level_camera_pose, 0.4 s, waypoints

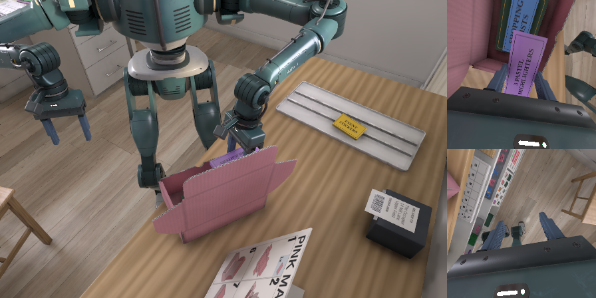R -393 585 559, 4 98 -20, -98 0 -18, 70. L 39 628 528, -11 99 -7, -52 0 86, 54. Base. Camera 744, 0 75 66, 100 0 0
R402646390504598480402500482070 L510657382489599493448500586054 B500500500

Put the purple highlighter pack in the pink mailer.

L494663367488599492449501586043
